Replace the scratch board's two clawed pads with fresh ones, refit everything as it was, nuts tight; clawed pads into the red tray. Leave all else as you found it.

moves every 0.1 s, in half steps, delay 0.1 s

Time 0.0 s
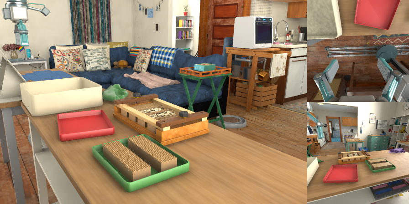C516 R382518494500600500556500417096e381470470

hold
R510504503500506500500
R524508511500518500497
R549516520500534500500
R572522530500552500490
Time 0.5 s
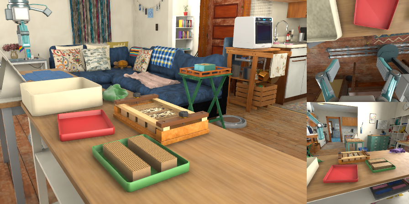C516 R384519495500600500551500414093e382470471

R589528537500564500500
R599530540500570500485
R602532542500572500500
R602534542500574500488
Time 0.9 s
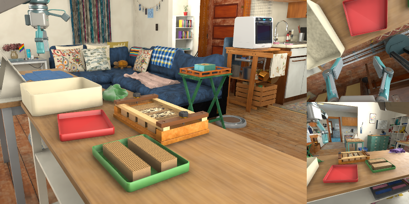C516 R399524501500600500515500401074e394474477

R602532542500574500500
R602534542501574498489
R602534542501574498500
R602532542501574498489
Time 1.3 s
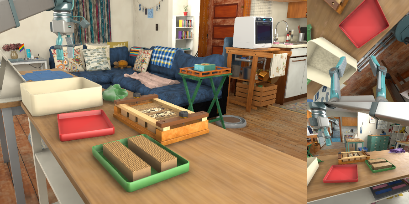C516 R418530509500600500470500405057e411479485

R602532542500574500500
R602534542500574500494
R602534542500574500500
R602534542501574498500
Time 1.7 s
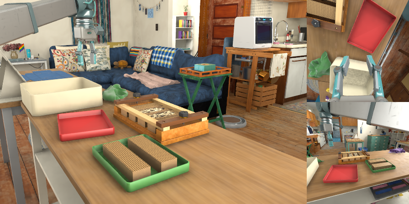C516 R436536516499600500431499427046e427484492

R602534542501574498500
R602534542501574498500
R602534542500574500500
R602536542500572500500
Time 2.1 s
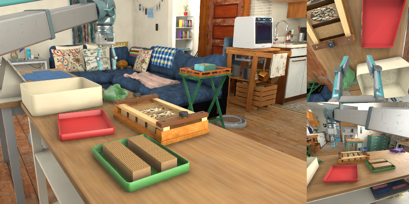C516 R454542524500600500406500465046e443489500

R599536540500570500500
R591534538500566500500
R577530530501556498500
R556524523501542498500
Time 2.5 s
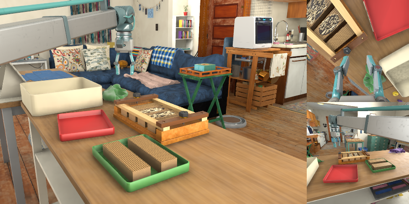C516 R471548531499600500400499507046e460494508

R534516514501526498500
hold
hold
R500500500
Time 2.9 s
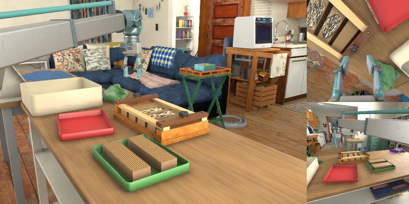C516 R477551533500600500402500522046e466497511

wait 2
R504510500
R514524499
R521548500500502500500
R522570501
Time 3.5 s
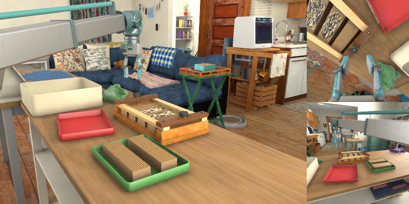C516 R478552533500600500402500522046e467499511

R516580500
R511576501
R504564500
R502548501
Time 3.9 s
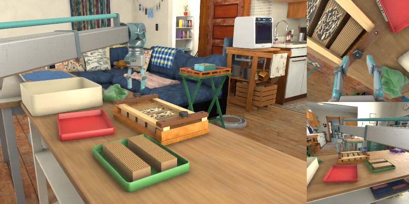C516 R481565533500600500403500523046e470510511

R500532500
hold
hold
R500498500500500500478
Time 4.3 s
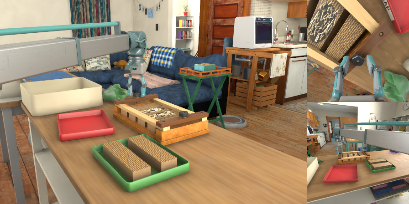C516 R481572533500600500403500523046e470516511

hold
hold
R500500500
hold
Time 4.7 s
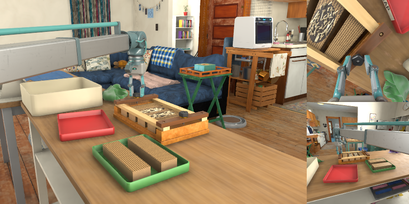C516 R481572533500600500403500523032e470516511

hold
hold
R500500500500494500500
R500500500500486500490
R500500500500482500500
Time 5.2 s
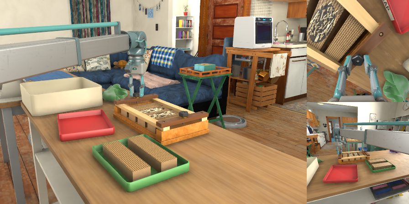C516 R481572533500600500403500522031e470516511

hold
hold
hold
hold
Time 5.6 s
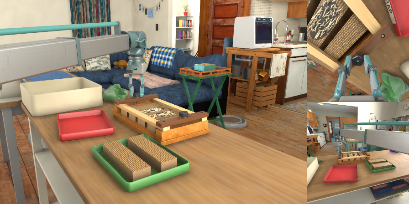C516 R481572533500600500401500515031e470516511

hold
R500500500500476500500
R500500500500448500500
R500500500500412500500
R500500500500388500500
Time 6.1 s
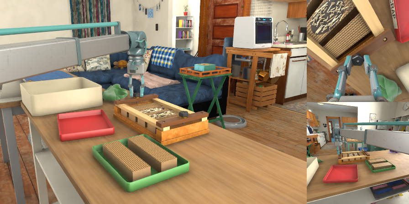C516 R481572533500600500400500497031e470516511

R500500500500372500500
R500500500500366500500
R500500500500364500500
R500500500500364500500
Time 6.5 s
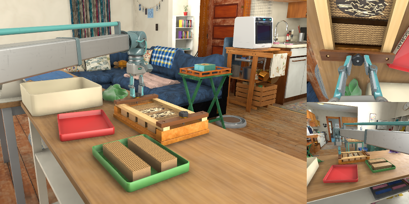C516 R481572533500600500438500422031e470516511

R500500500500366500500
R500500500500366500500
R500500500500366500500
R500500500500364500500
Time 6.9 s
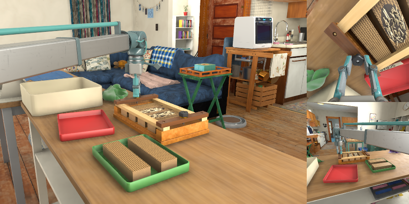C516 R481572533500600500504500400031e470516511

R500500500500364500500
R500500500500364500500
R500500500500364500500
R500500500500364500500
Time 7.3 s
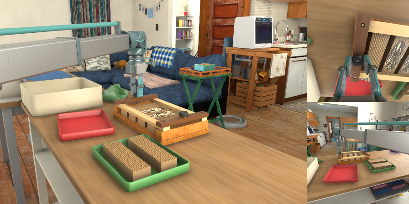C516 R481572533500600500576500435031e470516511

R500500500500364500500
R500500500500366500500
R500500500500366500500
R500500500500366500500
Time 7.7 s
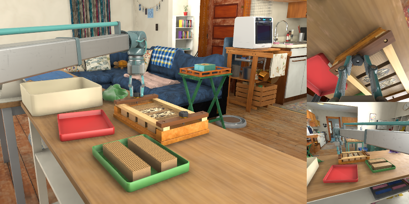C516 R481572533500600500599500512031e470516511

R500500500500364500500
R500500500500364500500
R500500500500364500500
R500500500500364500500
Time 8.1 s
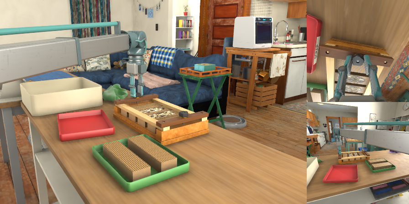C516 R481572533500600500559500581031e470516511

R500500500500364500500
R500500500500364500500
R500500500500366500500
R500500500500370500500
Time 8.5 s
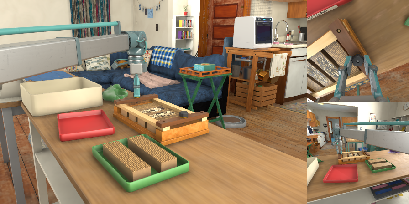C516 R481571533500600500481500598031e470516511

R500500500500388500500
R500500500500412500500
R500500500500446500500
hold
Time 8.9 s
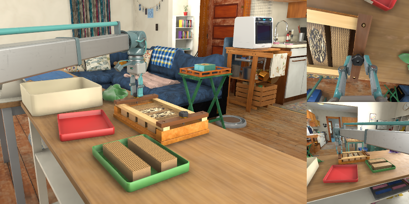C516 R481571533500600500426500567031e470516511

hold
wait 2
R500500500500502500510
R500500500500508500509
R500500500500526500500
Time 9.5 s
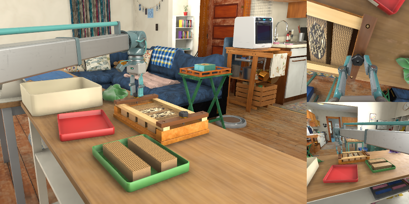C516 R481571533500600500422500562031e470516511

R500500500500552500500
R500500500500586500500
R500500500500612500500
R500500500500628500500
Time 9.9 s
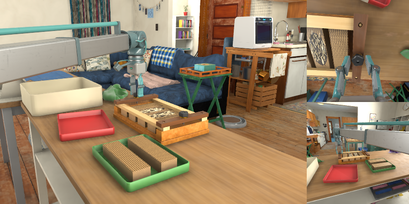C516 R481571533500600500442500581040e470516511

R500500500500634500500
R500500500500636500500
R500500500500638500500
R500500500500638500500
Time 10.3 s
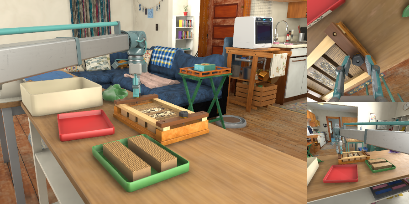C516 R481571533500600500517500599040e470516511

R500500500500638500500
R500500500500636500500
R500500500500636500500
R500500500500636500500
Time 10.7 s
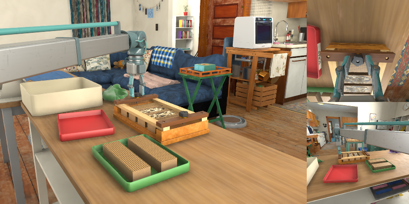C516 R481571533500600500584500554040e470516511

R500500500500638500500
R500500500500638500500
R500500500500636500500
R500500500500636500500
